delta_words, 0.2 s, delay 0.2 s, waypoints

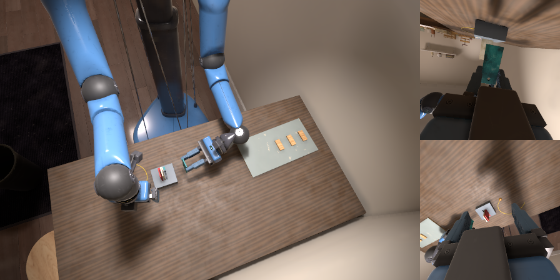R -170 715 101, 0 100 0, -100 0 -4, 94. L -38 840 246, -87 22 -45, 46 0 -89, 35. Base. Camera 951, 5 92 38, 100 -6 0

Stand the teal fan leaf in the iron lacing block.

R right 0 L left 61 down 2 near 19 tipnear 10 cw 7 tipleft 4 close 35 B500500500
